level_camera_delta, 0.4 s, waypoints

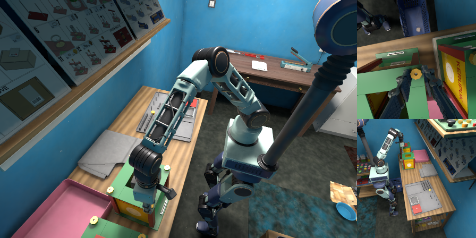R -57 692 273, 0 100 -1, -21 -1 -98, 27. Base. Camera 928, 5 68 73, 100 -7 0

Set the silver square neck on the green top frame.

R501494500500501500510 B500500500
